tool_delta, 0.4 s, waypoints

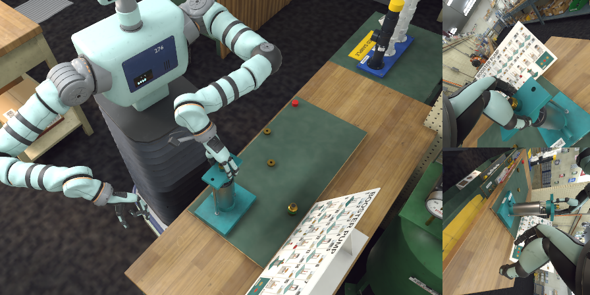R -296 981 472, 24 82 -52, 91 0 41, 32, tips 13 8 105, 13 70 106, 5 37 62. L -50 895 585, 1 100 3, -79 -1 62, 52, tips 12 -11 105, 18 -75 107, 4 -75 106. Base. Camera 1144, -4 80 59, 100 5 0

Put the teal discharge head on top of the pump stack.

R500500500500500500501t500500500i500500500m500500500 L499501522500500500486t501468491i500515500m500518497 B500499500
